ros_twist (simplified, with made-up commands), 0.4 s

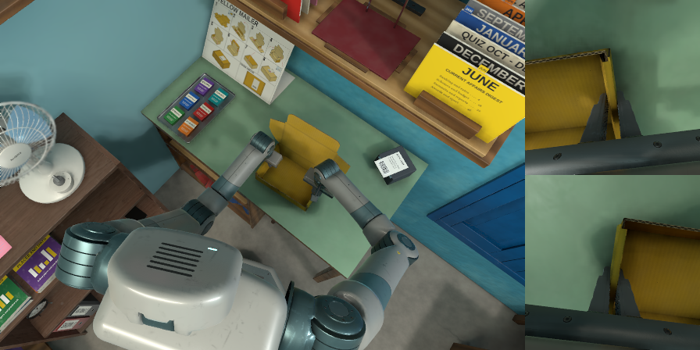R 551 -196 22, 0 0 -100, 30 95 0, 9. L 622 29 35, 16 -5 -98, 30 95 0, 16. Base. Camera 90 -107 1369, 33 10 -94, 30 -96 0

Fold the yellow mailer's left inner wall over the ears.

right_twist: {linear: {x: 0.000, y: 0.000, z: 0.000}, angular: {x: 0.00, y: 0.00, z: 0.00}}
right_gripper: {position: 0.006}
left_twist: {linear: {x: 0.004, y: 0.001, z: 0.007}, angular: {x: 0.09, y: 0.34, z: 0.00}}
left_gripper: {position: 0.006}
cmd_vel: {linear: {x: 0.000, y: 0.000}, angular: {z: 0.000}}
